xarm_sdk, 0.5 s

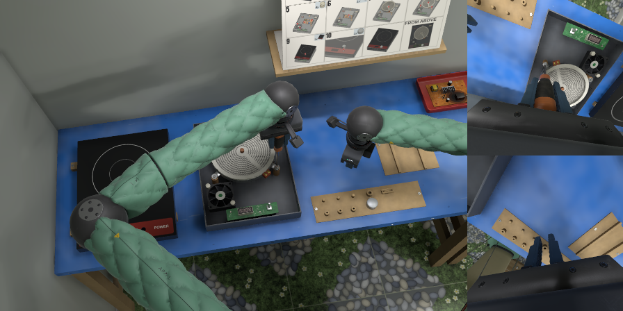R 656 -122 118, 0 0 -100, 74 -67 0, 14. L 731 77 206, 0 0 -100, 2 100 0, 29. Base. Camera 105 317 1415, 46 -8 -89, -26 -96 -5
right.set_servo_cartesian([656.4, -121.5, 117.7, -179.9, 0.2, 48.1])
right.set_gripper_position(108)
left.set_servo_cartesian([730.5, 76.7, 206.2, -179.8, -0.3, 178.6])
left.set_gripper_position(223)
base.move(0.0, 0.0, 0.0)

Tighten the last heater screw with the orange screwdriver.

right.set_servo_cartesian([656.2, -121.7, 117.6, -179.9, 0.2, 48.1])
left.set_servo_cartesian([729.9, 76.8, 206.1, -179.9, -0.3, 238.6])
left.set_gripper_position(0)
